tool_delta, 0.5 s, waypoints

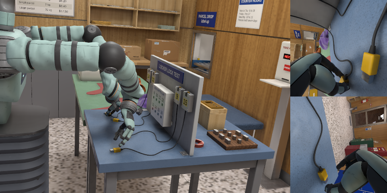R -62 435 945, -48 85 -22, 41 0 -91, 27, tips 13 12 104, 13 66 106, 5 36 62. L -137 464 1322, -45 85 29, -55 0 -83, 7, tips 12 -23 105, 13 -48 106, 5 -36 62. Base. Camera 1338, 2 27 96, 100 -8 0

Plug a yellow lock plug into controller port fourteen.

R499500500500500500501t500500500i500501500m500500501 L491500486502500504493t502481493i503520491m500500495 B500500500
